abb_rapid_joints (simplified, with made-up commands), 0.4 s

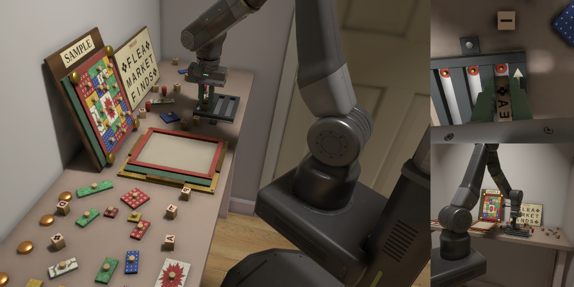R joints -12 33 99 0 48 65, 491 26 37, 0 0 -100, 80 60 0, 16. Torso joints 370. Camera -216 677 575, 57 -58 -58, -67 -74 7
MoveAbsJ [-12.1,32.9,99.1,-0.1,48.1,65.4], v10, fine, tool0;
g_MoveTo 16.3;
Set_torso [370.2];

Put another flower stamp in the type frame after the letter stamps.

MoveAbsJ [-12.1,33.0,99.1,-0.1,48.1,65.9], v10, fine, tool0;
g_MoveTo 27.3;
